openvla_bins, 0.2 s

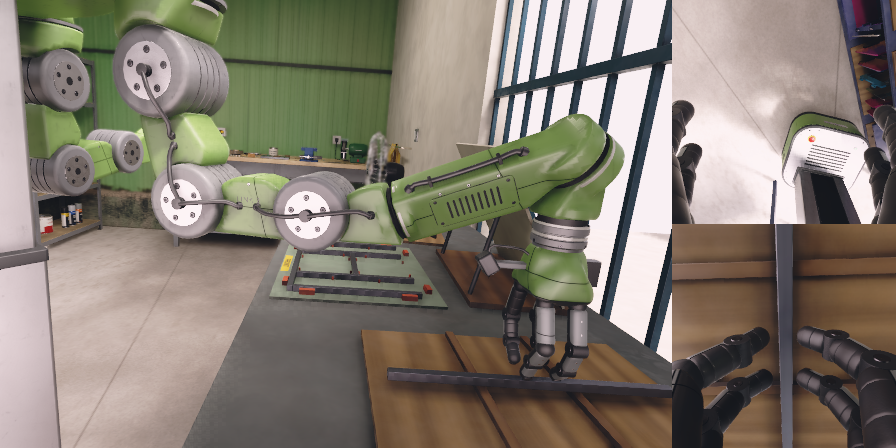R 248 171 525, -7 98 21, 0 -21 98, 19, tips 18 -18 146, 18 17 147, -18 17 147, -18 -17 146. L -472 -75 1307, -7 97 21, 93 14 -34, 126, tips 18 74 147, 18 -74 147, -18 -74 147, -18 74 147. Base. Camera 314, 7 -98 -21

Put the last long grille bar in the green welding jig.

128 128 128 128 128 128 39 128 128 128 128 128 128 128 128 128 128 128 128 128 128 128 128 128 128 255 128 128 128 128 128 128 128 128 128 128 128 128 128 128 128
